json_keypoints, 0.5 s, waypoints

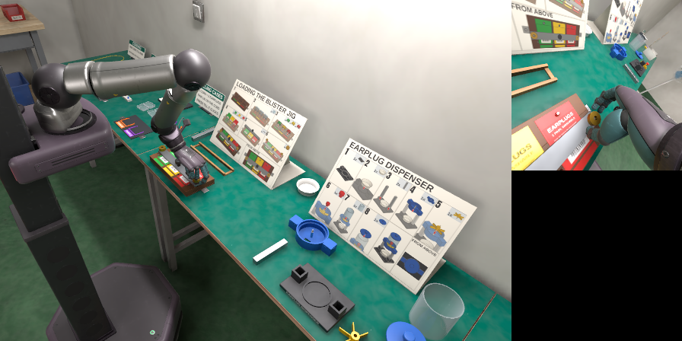R 399 -86 855, -1 0 -100, 41 -91 0, 36, tips 15 21 124, 23 72 125, 6 72 125, -10 40 66, -22 39 59. Base. Camera -114 -956 1683, 54 57 -62, 76 -65 5
{"arm": {"points": [399.2, -86.2, 975.3, 387.3, -60.5, 855.4, 409.8, -111.4, 855.1], "thumb": [15.2, 21.2, 124.4], "index": [23.4, 71.5, 125.3], "middle": [5.8, 72.3, 125.0], "ring": [-9.9, 40.1, 65.7], "little": [-21.7, 39.4, 59.2]}, "base": [0.0, 0.0, 0.000]}

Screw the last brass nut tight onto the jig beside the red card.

{"arm": {"points": [398.7, -84.1, 975.9, 370.9, -86.1, 855.9, 426.3, -81.5, 855.9], "thumb": [15.3, 21.3, 124.4], "middle": [5.8, 72.6, 125.0], "ring": [-9.9, 40.1, 65.1], "little": [-21.3, 39.5, 58.4]}, "base": [0.1, 0.1, 0.000]}
